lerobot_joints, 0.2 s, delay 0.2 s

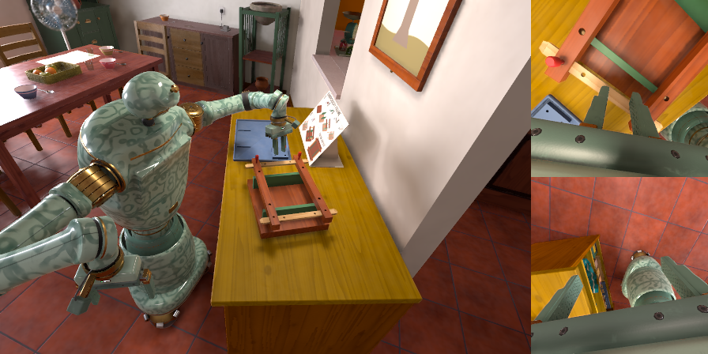R joints 154 88 -113 120 -132 145 -144, 388 -424 230, 0 0 -100, -86 -51 0, 110. L joints 95 71 -58 115 137 -125 58, 491 340 201, 17 -10 -98, -50 -87 0, 30. Torso joints 189. Base. Camera 766 -589 851, -26 72 -64, 92 38 6
{"right_j1.pos": 154.3, "right_j2.pos": 87.7, "right_j3.pos": -112.8, "right_j4.pos": 119.7, "right_j5.pos": -132.4, "right_j6.pos": 144.5, "right_j7.pos": -143.6, "right_grip.pos": 100, "left_j1.pos": 95.0, "left_j2.pos": 70.6, "left_j3.pos": -57.7, "left_j4.pos": 115.3, "left_j5.pos": 137.2, "left_j6.pos": -124.8, "left_j7.pos": 57.8, "left_grip.pos": 27, "t1.pos": 188.6, "forward.pos": 0.0, "left.pos": 0.0, "turn_left.pos": 0.0}

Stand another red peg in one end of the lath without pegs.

{"right_j1.pos": 154.3, "right_j2.pos": 87.8, "right_j3.pos": -112.8, "right_j4.pos": 119.8, "right_j5.pos": -132.5, "right_j6.pos": 144.6, "right_j7.pos": -143.7, "right_grip.pos": 100, "left_j1.pos": 95.0, "left_j2.pos": 70.6, "left_j3.pos": -57.7, "left_j4.pos": 115.4, "left_j5.pos": 137.3, "left_j6.pos": -124.9, "left_j7.pos": 57.9, "left_grip.pos": 27, "t1.pos": 188.7, "forward.pos": 8.9, "left.pos": -0.2, "turn_left.pos": 0.3}
